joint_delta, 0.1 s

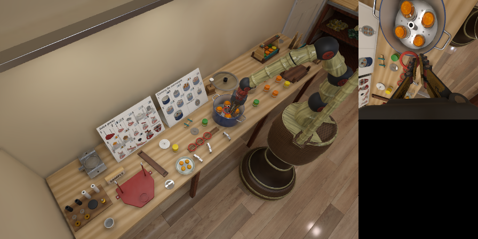R joints -40 2 33 103 -3 35 -70, 430 324 206, 11 5 -99, -92 -38 -12, 7. Torso joints 246. Base. Camera 13 1244 1435, 41 -40 -82, -70 -72 0

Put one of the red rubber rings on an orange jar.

R552488517532538466282493 B500500500
